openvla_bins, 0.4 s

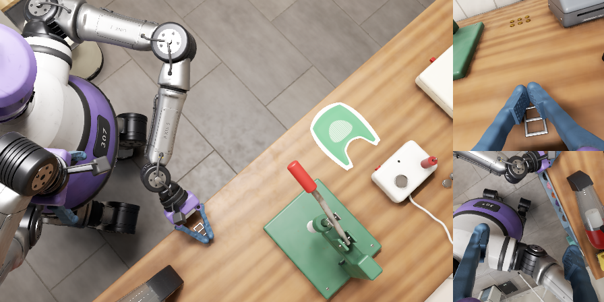R -278 64 821, 0 22 98, -6 97 -22, 100. L -51 220 1171, 59 75 29, -75 65 -15, 0. Camera 1207, 0 -22 -97

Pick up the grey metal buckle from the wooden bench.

128 128 128 128 128 128 255 115 114 131 128 128 128 1
